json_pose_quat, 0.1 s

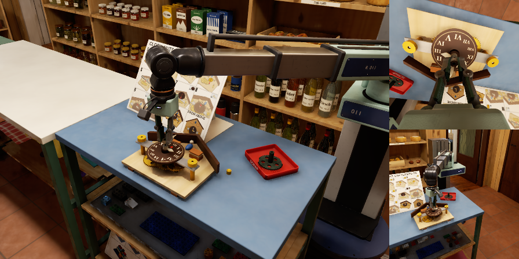R 758 -460 127, 0 0 -100, 24 -97 0, 15. Base. Camera 1303 66 621, -67 -52 -53, -61 79 0
{"arm": {"position": [0.758, -0.460, 0.127], "rotation": [0.000, 0.993, 0.120, 0.002], "gripper": 0.015}, "base": [0.000, 0.000, 0.000]}

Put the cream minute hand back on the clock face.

{"arm": {"position": [0.758, -0.460, 0.121], "gripper": 0.009}}
